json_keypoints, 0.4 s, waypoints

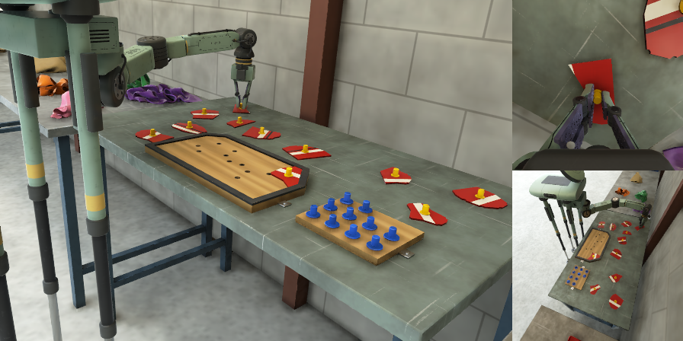R 887 67 26, 0 1 -100, -49 87 1, 12. Base. Camera -447 -1044 446, 74 56 -37, 62 -78 6
{"arm": {"points": [887.3, 66.3, 145.8, 895.0, 53.0, 25.7, 879.5, 80.9, 25.9]}, "base": [0.0, 0.0, 0.000]}

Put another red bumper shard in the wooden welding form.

{"arm": {"points": [884.0, 64.5, 166.6, 888.8, 56.3, 46.5, 879.1, 73.8, 46.6]}, "base": [0.0, -0.1, 0.000]}
